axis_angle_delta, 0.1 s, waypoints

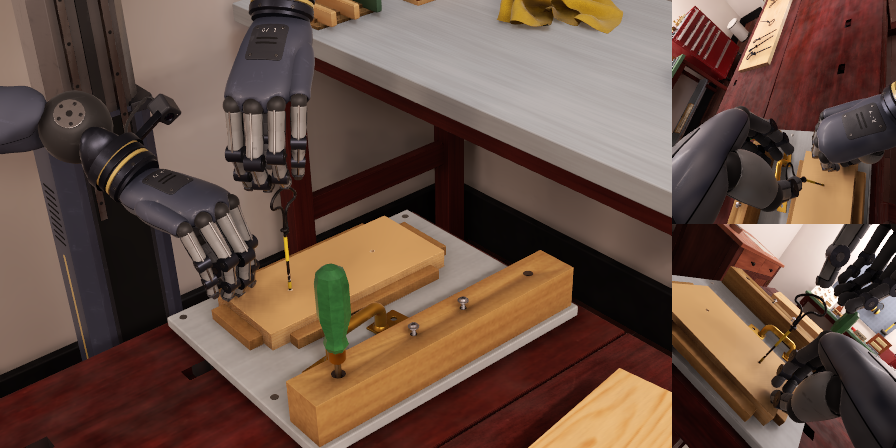R 432 -91 38, 36 14 -92, 86 32 39, 1, tips 15 40 124, 21 56 125, 4 55 125, -12 57 121, -28 58 110. L 453 -59 161, 0 1 -100, -63 78 1, 26, tips 15 -27 125, 22 -67 125, 4 -69 125, -12 -68 122, -27 -70 109. Base. Camera 1218 -511 617, -71 49 -51, 60 80 -6

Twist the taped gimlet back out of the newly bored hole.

right position: -0.1 -0.2 -0.9; gripper: 1.9; thumb: -0.1 -1.8 0.3
left position: 0.1 0.4 -0.1; rotation: -0.03 0.02 -1.00 13.8; gripper: 2.9; thumb: 0.0 0.2 0.0; index: -0.1 -0.2 0.0; middle: 0.0 -0.1 0.0; ring: 0.0 -0.1 0.0; little: 0.0 -0.1 0.0
base: 0.0 0.0 0.0
